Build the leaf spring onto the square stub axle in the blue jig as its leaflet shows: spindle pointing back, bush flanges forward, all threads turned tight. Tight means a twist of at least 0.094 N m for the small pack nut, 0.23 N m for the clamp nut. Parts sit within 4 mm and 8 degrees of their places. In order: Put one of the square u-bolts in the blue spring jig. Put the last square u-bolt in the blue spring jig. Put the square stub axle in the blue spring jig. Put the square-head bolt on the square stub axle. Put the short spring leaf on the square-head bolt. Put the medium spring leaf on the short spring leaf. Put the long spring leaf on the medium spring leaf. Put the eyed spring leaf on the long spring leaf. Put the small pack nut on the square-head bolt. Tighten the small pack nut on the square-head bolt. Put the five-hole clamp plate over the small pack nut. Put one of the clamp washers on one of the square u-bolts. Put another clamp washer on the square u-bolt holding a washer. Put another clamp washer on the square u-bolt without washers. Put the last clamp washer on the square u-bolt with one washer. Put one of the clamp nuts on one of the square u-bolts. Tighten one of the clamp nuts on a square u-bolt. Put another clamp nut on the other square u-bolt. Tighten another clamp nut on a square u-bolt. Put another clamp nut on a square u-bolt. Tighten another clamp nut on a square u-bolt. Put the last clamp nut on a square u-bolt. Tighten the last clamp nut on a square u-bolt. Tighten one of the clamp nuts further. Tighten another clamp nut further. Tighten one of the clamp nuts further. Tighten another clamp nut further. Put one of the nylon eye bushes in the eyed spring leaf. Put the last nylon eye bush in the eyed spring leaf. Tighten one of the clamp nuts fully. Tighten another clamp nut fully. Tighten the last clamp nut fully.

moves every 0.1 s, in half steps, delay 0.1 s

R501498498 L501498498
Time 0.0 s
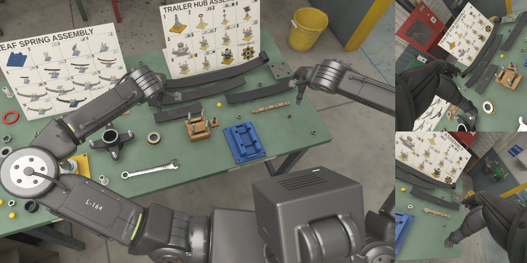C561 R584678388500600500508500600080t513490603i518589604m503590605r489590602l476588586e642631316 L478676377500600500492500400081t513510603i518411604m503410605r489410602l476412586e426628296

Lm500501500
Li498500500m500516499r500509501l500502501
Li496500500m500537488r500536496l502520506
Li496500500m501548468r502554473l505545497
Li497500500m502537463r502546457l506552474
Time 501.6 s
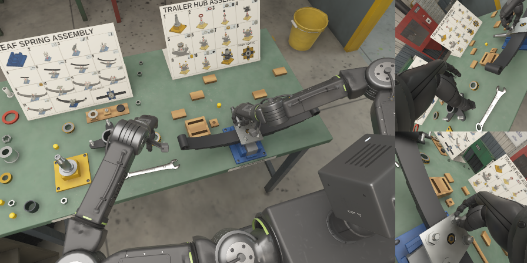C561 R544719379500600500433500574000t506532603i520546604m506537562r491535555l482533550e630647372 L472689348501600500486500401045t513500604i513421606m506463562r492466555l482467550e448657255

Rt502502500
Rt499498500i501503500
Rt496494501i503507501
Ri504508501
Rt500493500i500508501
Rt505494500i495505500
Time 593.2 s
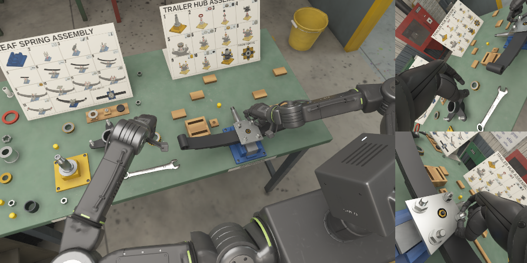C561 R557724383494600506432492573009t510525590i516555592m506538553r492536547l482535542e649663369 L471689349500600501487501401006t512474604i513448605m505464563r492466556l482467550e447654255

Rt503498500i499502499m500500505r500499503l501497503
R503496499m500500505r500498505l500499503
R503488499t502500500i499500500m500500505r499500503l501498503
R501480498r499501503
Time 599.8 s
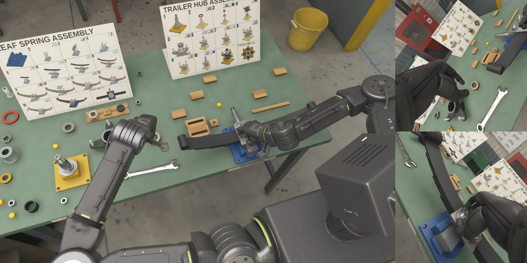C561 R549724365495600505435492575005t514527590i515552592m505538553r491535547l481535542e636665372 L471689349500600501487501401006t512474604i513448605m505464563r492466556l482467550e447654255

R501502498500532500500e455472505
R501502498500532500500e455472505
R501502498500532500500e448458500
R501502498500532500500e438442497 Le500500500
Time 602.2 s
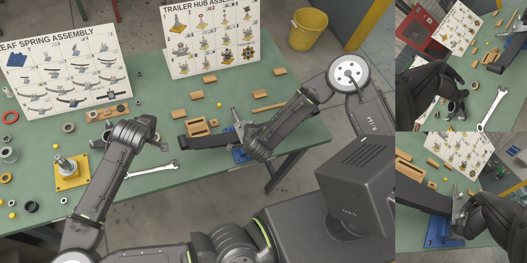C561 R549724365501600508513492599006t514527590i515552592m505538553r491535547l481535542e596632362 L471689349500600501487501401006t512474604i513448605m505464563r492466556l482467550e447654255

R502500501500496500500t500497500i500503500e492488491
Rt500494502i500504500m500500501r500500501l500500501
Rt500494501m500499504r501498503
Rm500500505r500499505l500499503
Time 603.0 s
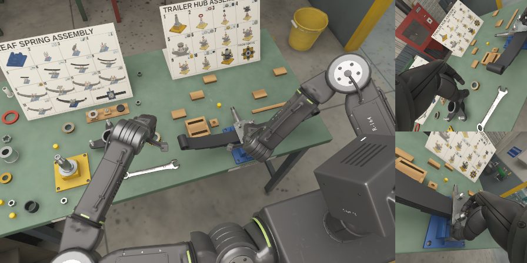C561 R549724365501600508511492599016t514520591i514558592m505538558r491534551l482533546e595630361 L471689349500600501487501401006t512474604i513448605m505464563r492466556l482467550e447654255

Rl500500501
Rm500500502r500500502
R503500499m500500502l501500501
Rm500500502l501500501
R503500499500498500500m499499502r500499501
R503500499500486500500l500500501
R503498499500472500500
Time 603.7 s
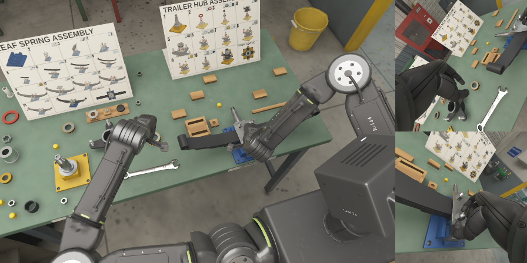C561 R549724365501600508511492599014t514521591i514558592m505537563r492535555l482533549e595630361 L471689349500600501487501401006t512474604i513448605m505464563r492466556l482467550e447654255

R503498499500460500500
R503498499500458500500
R503500499500456500500
R503500499500456500500e546510521
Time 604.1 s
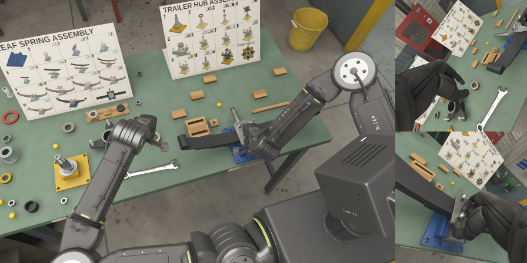C561 R549724365499600508491492599013t514521591i515558592m504536563r492534556l482533550e599628362 L471689349500600501487501401006t512474604i513448605m505464563r492466556l482467550e447654255

R501500498500456500500m501501500e556524528
R501500498499458502500e564528531
R502500501499458502500m501501499e562528524
R503500499500458500500e562528522
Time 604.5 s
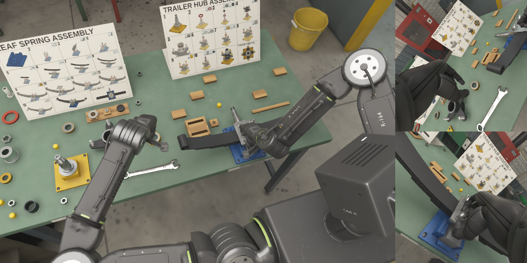C561 R549724365497600507465492593014t514521591i515558592m505536563r492534556l482533550e608631366 L471689349500600501487501401006t512474604i513448605m505464563r492466556l482467550e447654255

R501498498500456500500e565530519
R501498498500456500500e564530516
R501500498499456502500e563530514
R501500498499458502500e558526510
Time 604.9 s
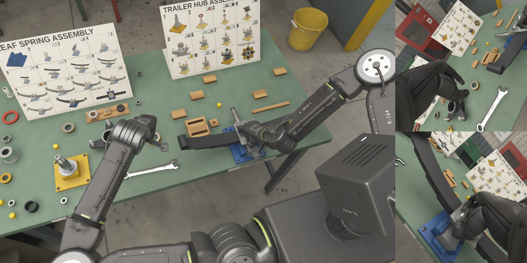C561 R549724365496600506441493581014t514521591i515558592m506537562r492534556l482533550e619636369 L471689349500600501487501401006t512474604i513448605m505464563r492466556l482467550e447654255

R501500498500458500500
R501500498500460500500m499500501e543514503
R501500498500472500500
hold
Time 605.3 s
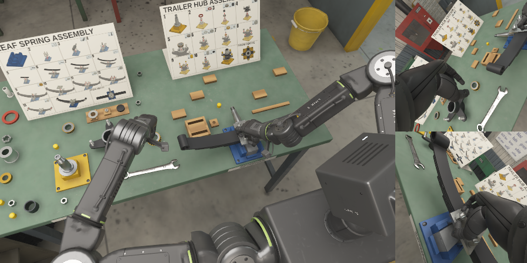C561 R549724365494600505423492563014t514521591i515558592m505537561r492534556l482533550e628639370 L472689349500600501487501401006t512474604i513448605m505464563r492466556l482467550e447654255

hold
Rm500500502
hold
Rt500505500i500494500m500500501
hold
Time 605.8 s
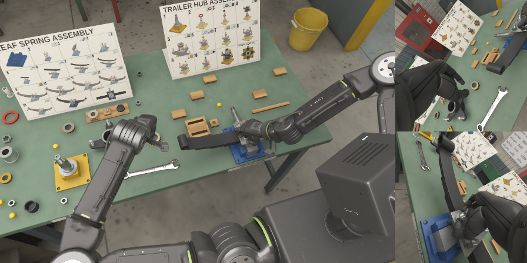C561 R549724365494600504419492558014t514521591i515558592m505536562r492534556l482533550e630639370 L471689349500600501487501401006t512474604i513448605m505464563r492466556l482467550e447653254

hold
R503500499502500501500i501494499
Rt500499499i500497498
Rt501508495i502489494m501500499r500500498l500500499
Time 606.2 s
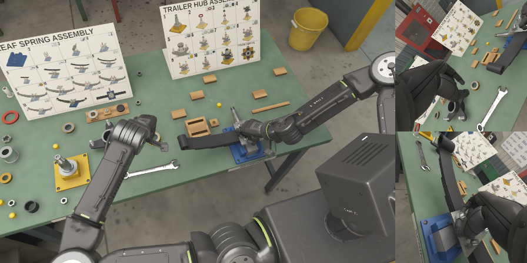C561 R549724365493600504419492558007t514525591i515552592m505536562r492534556l482533550e630640370 L471689349500600501487501401006t512474604i513448605m505464563r492466556l482467550e447653254

R503500499500500500500t502518490i504482488m501500497l501500498
Rt502517491r500500497
Rt502519490i504482489m500500497l501500498
Rt502514493i503485492m500500497r500500498l501500498
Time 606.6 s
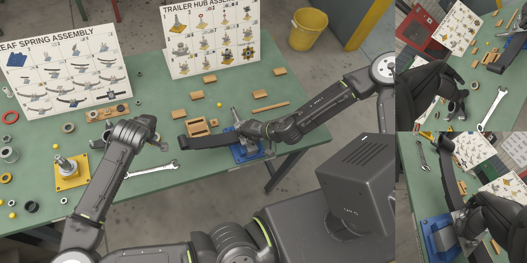C561 R549724365494600504419492558006t514525590i515551591m506536559r492534553l482533548e630640370 L471689349500600501487501401006t512474604i513448605m505464563r492466556l482467550e447653254

Rt501512494i502487493r500500498
Rm500500497r500500498l500500498
Rr500500498l500500498
Rm500500498r500500498
Rm500501498r500500498l500500498
Rr500501498
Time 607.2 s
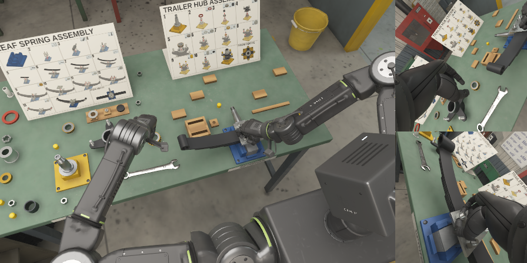C561 R549724365494600504419492558006t514525591i515551592m506537554r492534550l482533545e630640370 L471689349500600501487501401006t512474604i513448605m505464563r492466556l482467550e447653254

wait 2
Rt502515492i503485491m500501499r500501499l500501499
Rt501512494i502487493
Rt502513493i503486492
Rt501513494r500501499l500501500
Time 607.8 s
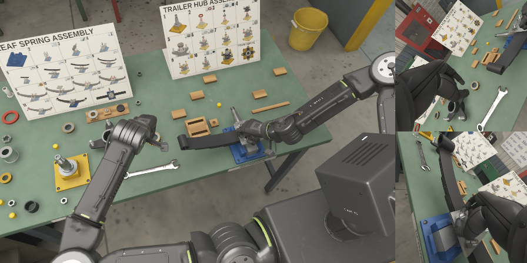C561 R549724365494600504419492558007t514525591i515551592m506538553r492535548l482534543e630640370 L471689349500600501487501401006t512474604i513448605m505464563r492466556l482467550e447653254

Rt501512494i503487493
Rt501515492i503485491
Rt502517490i504483489
Rt502520489i502481487
Rt503519489
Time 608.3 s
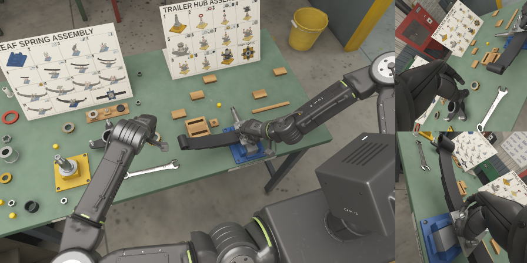C561 R549724365494600504419492558007t514525591i516551592m506538553r492536547l482535543e630640370 L471689349500600501487501401006t512474604i513448605m505464563r492466556l482467550e447653254

Rt502515492i503485491m500500499r499501499l500501499
Rt502512494i503487493
hold
R501500498t501513493i501486492
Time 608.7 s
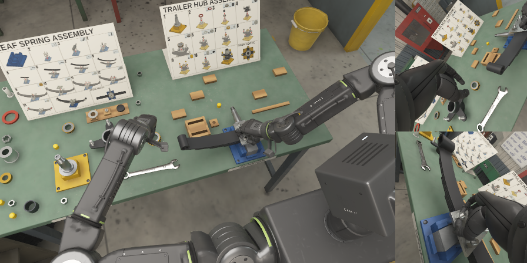C561 R549724365494600504419492558007t515525591i517551592m506538552r491537546l481536542e630639370 L471689349500600501487501401006t512474604i513448605m505464563r492466556l482467550e447653254

Ri496488492m500500501
Rt502512494i495489493l500499501
Rt503513494i499487492
Rt503514493i503485490
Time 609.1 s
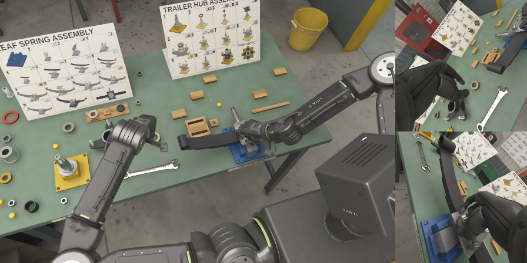C561 R548724365494600504419492558004t514527590i516550592m506538552r491537546l481536542e630640370 L471689349500600501487501401006t512474604i513448605m505464563r492466556l482467550e447653254

R506498502t503516491i504483488
Rt502518489i501481486l501500500
Rt502520487i504479483
Rt502522486i505478482
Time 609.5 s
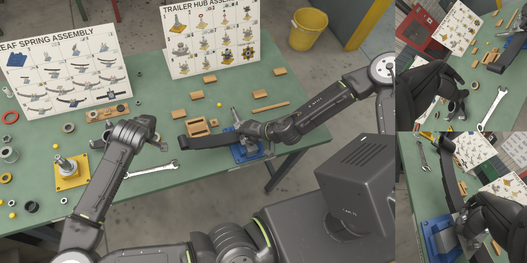C561 R548724365494600504419492557003t516528590i515550592m506538553r491537546l481535543e630640370 L471689349500600501487501401006t512474604i513448605m505464563r492466556l482467550e447653255

hold
Rt502523484i506475480
hold
R508498502500508500500
R511496504500518500500
R513496504500526500500
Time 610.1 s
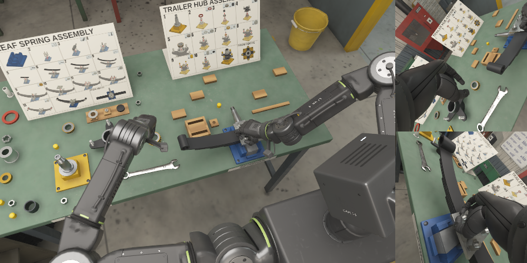C561 R548724365494600505419492558001t518530590i515550592m506538553r491537546l482535543e630640370 L471689349500600501487501401006t512474604i513448605m505464563r492466556l482467550e447653255

R513496504500532500500
R511496504500534500500
R511498504500534500500
R512498502499534502500e475504500
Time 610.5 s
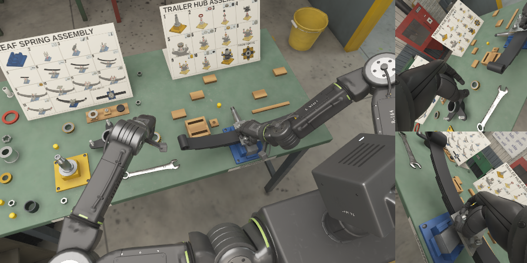C561 R548724365495600506430492571000t519531590i515550592m506538553r491537546l482535543e627642371 L471690349500600501487501401006t512474604i513448605m505464563r492466556l482467550e447653255

R512498502499534502500
R512496502500534500500
R512496502500534500500t498520484i506475479
R512498502500534500500e467500498
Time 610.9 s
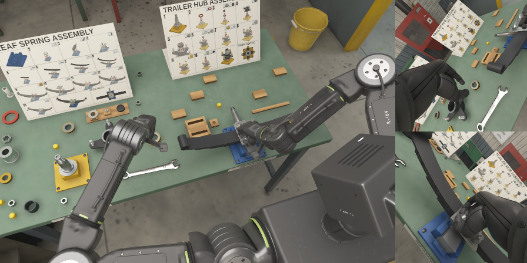C561 R548724365496600507446492583000t519531590i515550592m506538553r491537546l482535543e622643371 L471690349500600501487501401006t512474604i513448605m505464563r492466556l482467550e447654255

R513498500500532500500e462486494
R513498500500534500500i506474478e453474489
R513496500500534500500e452470487
R513496500499534502500e456476486
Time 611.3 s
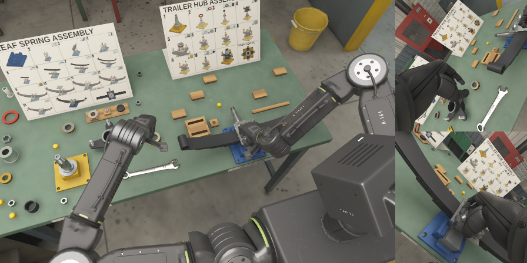C561 R548724365497600508460492591000t519531590i515550592m506538553r491537546l482535543e616641370 L471689349500600501487501401006t512474604i513448605m505464563r492466556l482467550e447654255

R513496500499534502500e462482488
R513496500499534502500e461480485
R513496500500534500500e455474482
R513496500500532500500e455472477
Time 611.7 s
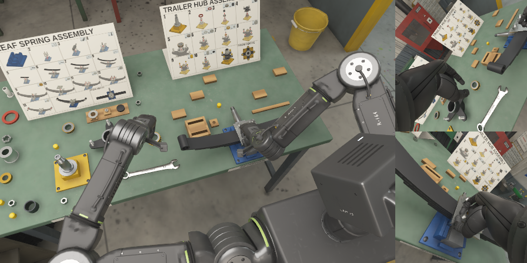C561 R548724365499600508482492598000t519531590i516550592m506538553r491537546l482535543e608638368 L471690349500600500487500401006t512474604i513448605m505464563r492466556l482467550e447654255

R513496500500534500500e455472475
R513496498500534500500e458472474
R513496498500534500500e458474474
R513496498499528502500t497520484i506474477e465478477
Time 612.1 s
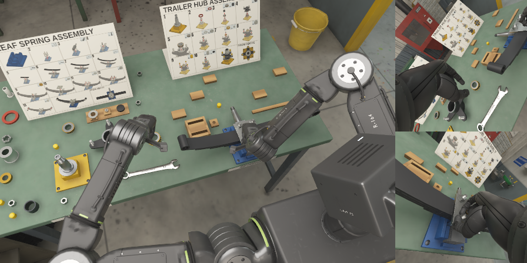C561 R548724365501600508502492600000t519531590i516550592m506538553r491537546l482535543e600633364 L471690349500600500487501401006t512474604i513448605m505464563r492466556l482467550e447654255

hold
hold
hold
hold
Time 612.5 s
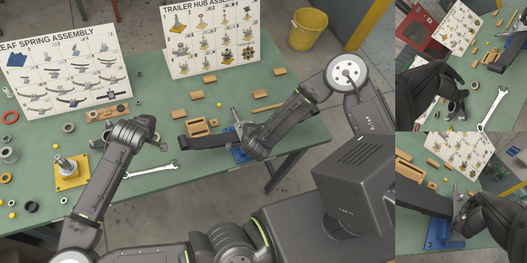C561 R548724365501600508513492599001t519531590i516549592m506538553r491537546l482535543e595630361 L471690349500600500487501401006t512474604i513448605m505464563r492466556l482467550e447654255

R514496496t498511493i503485490
R516496495t500501500i500499500
Rt500499500i500501500
R514496494502500501500t499499500i500502500
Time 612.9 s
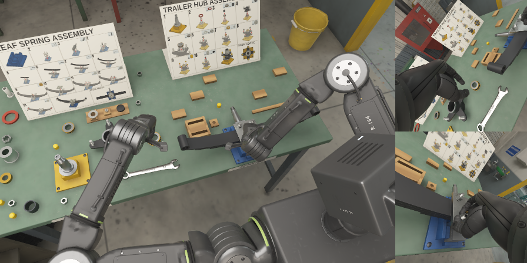C561 R549724365501600508513492599001t521530591i515549592m506538553r491537546l482535543e595630361 L471690349500600500487500401006t512474604i513448605m505464563r492466556l482467550e447654255

Rt497498499i500503499
R508498496502496501500t495497499i500503499
Rt493490500i499508499m500499504r500500502l500499503
Rt491488501i499506500m500500505r500498505
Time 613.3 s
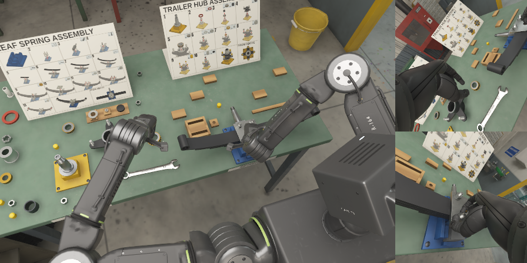C561 R549724365501600509513491599004t524529590i515553592m506538553r491537546l482535543e595630361 L471690349500600500487500401006t512474604i513448605m505464563r492466556l482467550e447654255

Rt488488500m500500505r500498506l501498505
Rt487488499m500500505r500499503l500500503
Rt486489498r501498503l500500502
Rt486489498m500499504r501499503l500500501
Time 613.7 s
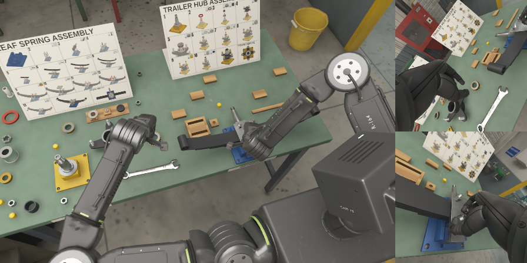C561 R549724366501600508513492599011t522524591i514558592m506538559r491535552l482533547e595630361 L471690350500600500487500401006t512474604i513448605m505464563r492466556l482467550e447654254

Rt484489498l501500501
Rt485489497r500500502l501499502
Rt486491497
Rt502501500l500500501
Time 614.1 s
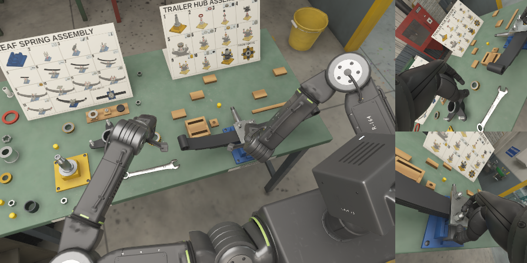C561 R550723365501600508512491599020t507514589i514558592m506537562r492534555l482533549e596629361 L472689349500600501487501401006t512474604i513448605m505464563r492466556l482467550e447654254

Rt507506501l500500501
Rt508506501
hold
Rt502502501
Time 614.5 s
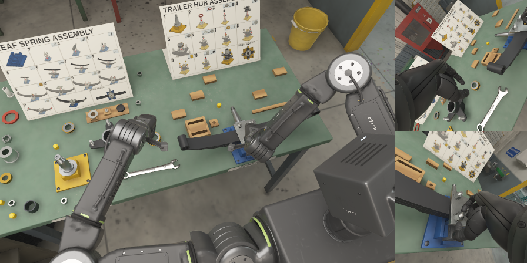C561 R550724365501600508512491599015t513519590i514558592m506537562r492534555l482533550e595630361 L471690349500600500487500401006t512474604i513448605m505464563r492466556l482467550e447654255

hold
hold
hold
hold
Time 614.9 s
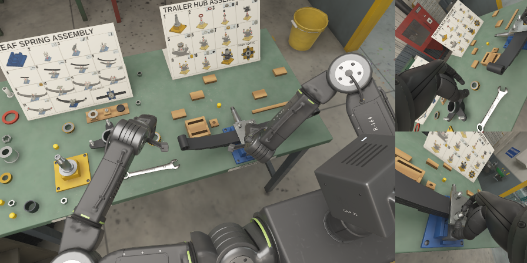C561 R550724365501600509512491599014t514521591i514558592m506537562r492534555l482533550e595630361 L471689349500600501487501401006t512474604i513448605m505464563r492466556l482467550e447654255

hold
R503498499500484500500
R503498499500468500500
R503498499497458501500
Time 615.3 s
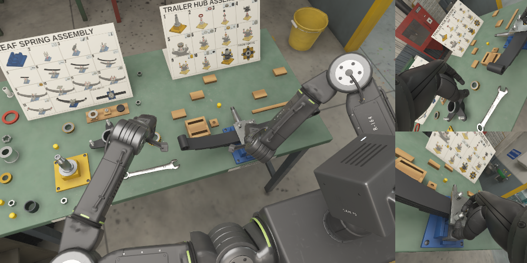C561 R550724365501600509507491599014t514521591i514558592m506537562r492534555l482533550e596629361 L471689349500600501487501401006t512474604i513448605m505464563r492466556l482467550e447654255

R503500497497454501500
R503500499498452499500e545504516
R501500498500452500500e557520526
R501500498500452500500e571536535
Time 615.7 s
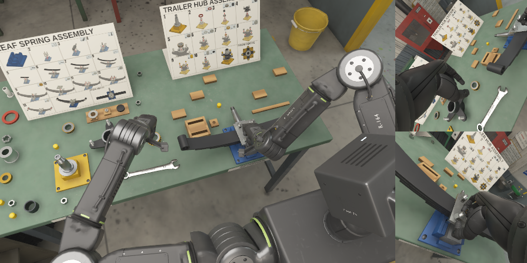C561 R550724365499600507479492597014t514521591i514558592m506537562r492534555l482533550e602628363 L471689349500600501487501401006t512474604i513448605m505464563r492466556l482467550e447654255

R503498499499454502500e574542532
R503500499499454502500
R502498501499454502500e564526516
R501500498500452500500e563524514
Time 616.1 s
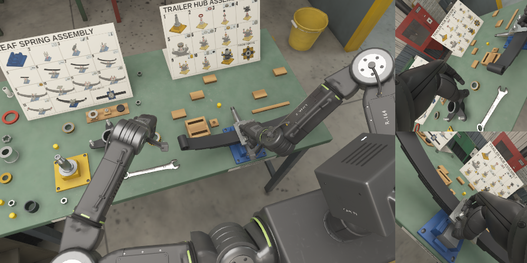C561 R550724365496600507452492587014t514521591i514558592m506537562r492534555l482533550e614634368 L471689349500600501487501401006t512474604i513448605m505464563r492466556l482467550e447654255

R501498498500452500500e567530513
R503500499499454502500e562528509
R501500498499454502500
R501500498499454502500e550518501
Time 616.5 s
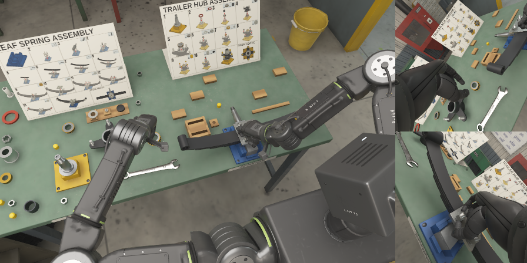C561 R549724365495600505429493570014t514521591i514558592m506537562r492534555l482533550e625638370 L471689349500600501487501401006t512474604i513448605m505464563r492466556l482467550e447654255

R500500500500452500500m499500501
R500500500498454499500
R500500500498454499500
R499498497499454502500
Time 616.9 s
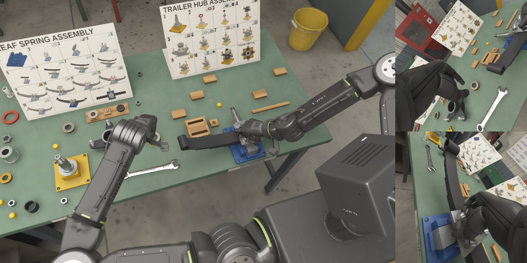C561 R549724365494600503412493547014t514521591i514558592m505537562r492534555l482533550e632639370 L472689349500600501487501401006t512474604i513448605m505464563r492466556l482467550e447654255

R501498498499456502500m500500502
R501498498500470500500
R501500498500484500500
hold
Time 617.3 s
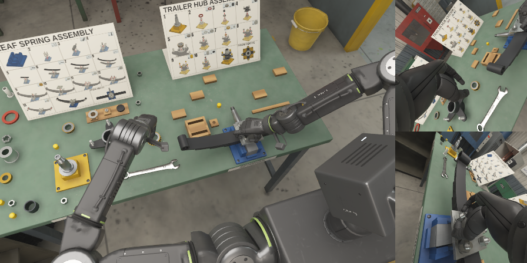C561 R549723365493600501403493525014t514521591i514558592m505536562r492534555l482533550e633635368 L471689349500600501487501401006t512474604i513448605m505464563r492466556l482467550e447654255

hold
Rm501500501
Rt500503500i500497500
Rt500505500i500495500m501500500
Ri500495500
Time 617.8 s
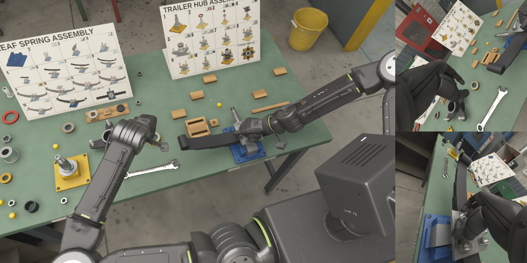C561 R549723365493600501403492523013t514521591i514558592m505536562r492534555l482533550e633635368 L471689349500600501487501401006t512474604i513448605m505464563r492466556l482467550e447654255

Rt501503500i501495500
Ri501495500
Rt500497500i501495500
Rt501507496i502491495m499500499r500500499l500500499
Rt502517490i504483488m500500498r500500498l500500498
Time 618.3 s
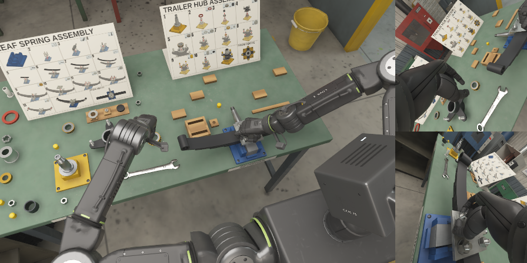C561 R549724365493600501403493524006t514525591i515552593m506536562r492534555l482533550e632635368 L471689349500600501487501401006t512474604i513448605m505464563r492466556l482467550e447654255

Rt503525484i505478481m500500497l501500498
Rt503524485i505478482r500500497l501500498
Rt504526484i506476481m500500497l501501498
Rt503523486i505477483r500500498
